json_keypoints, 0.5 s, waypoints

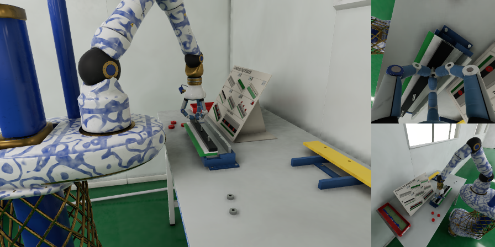R 384 278 81, 0 0 -100, 100 -1 0, 12, tips 0 -14 131, 12 7 131, -13 6 132. Base. Camera 165 -772 406, 16 94 -30, 98 -18 -4
{"arm": {"points": [383.7, 278.0, 200.5, 368.0, 277.9, 80.5, 400.2, 277.6, 80.6], "thumb": [0.0, -13.9, 131.4], "index": [12.0, 7.1, 131.2], "middle": [-12.8, 6.4, 131.6]}, "base": [0.0, 0.0, 0.000]}

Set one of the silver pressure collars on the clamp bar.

{"arm": {"points": [385.1, 276.8, 197.2, 375.6, 276.8, 77.2, 395.6, 276.6, 77.2], "thumb": [0.0, -9.3, 128.8], "index": [3.6, 3.3, 125.9], "middle": [-3.6, 2.6, 126.4]}}
